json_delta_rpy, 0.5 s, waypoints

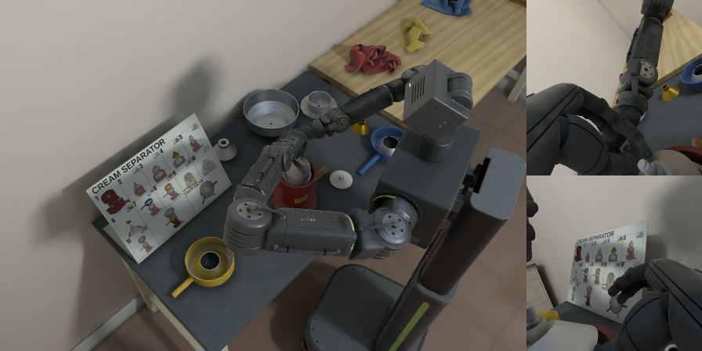R 456 -76 969, -1 89 -45, 96 14 25, 55, tips 13 5 104, 20 73 105, 5 73 105, -9 34 56, -18 33 50. L 403 -43 1053, 4 -37 -93, -11 92 -37, 21, tips 12 -22 105, 20 -55 105, 6 -55 105, -9 -34 55, -18 -33 49. Base. Camera 45 787 2117, 30 -52 -80, -86 -50 0

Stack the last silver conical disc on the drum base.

{"right": {"position": {"x": 5.6, "y": -14.6, "z": -0.7}, "rotation": {"roll": -0.1, "pitch": 0.1, "yaw": 0.1}, "thumb": {"thumb_x": 0.2, "thumb_y": -0.1, "thumb_z": 0.0}, "index": {"index_x": -0.1, "index_y": 0.6, "index_z": -0.1}, "middle": {"middle_x": -0.1, "middle_y": 0.0, "middle_z": -0.1}, "ring": {"ring_x": -0.1, "ring_y": 0.0, "ring_z": -0.6}, "little": {"little_x": 0.3, "little_y": 0.0, "little_z": 0.0}}, "left": {"position": {"x": -0.8, "y": 2.7, "z": 5.2}, "rotation": {"roll": 0.0, "pitch": 0.0, "yaw": -0.1}, "grip": 0.24, "thumb": {"thumb_x": -0.1, "thumb_y": -0.9, "thumb_z": -0.1}, "index": {"index_x": 0.0, "index_y": -0.1, "index_z": 0.0}, "middle": {"middle_x": 0.0, "middle_y": -0.2, "middle_z": 0.0}, "ring": {"ring_x": 0.0, "ring_y": 0.1, "ring_z": -0.4}, "little": {"little_x": 1.0, "little_y": 0.0, "little_z": 0.9}}, "base": {"forward": 0.1, "left": -0.1, "turn_left": 0.0}}
